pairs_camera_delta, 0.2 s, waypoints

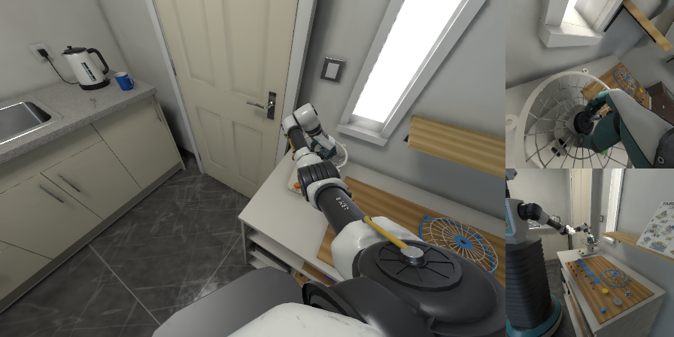R 306 -63 823, -1 67 74, 98 17 -14, 46, tips 16 16 125, 24 77 125, 7 77 125, -10 41 63, -21 39 57. Base. Head -26 47. Camera 705, 1 -67 -74

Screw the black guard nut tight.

position x=+0 y=+0 z=-1 rotation rx=-0.1 ry=-5.0 rz=-5.6 grip=+1 thumb thumb_x=+0 thumb_y=-1 thumb_z=+0 index index_x=+0 index_y=+0 index_z=+0 middle middle_x=+0 middle_y=+0 middle_z=+0 ring ring_x=+0 ring_y=+0 ring_z=+1 little little_x=+0 little_y=+0 little_z=+1 | base forward=+0 left=+0 turn_left=+0.0
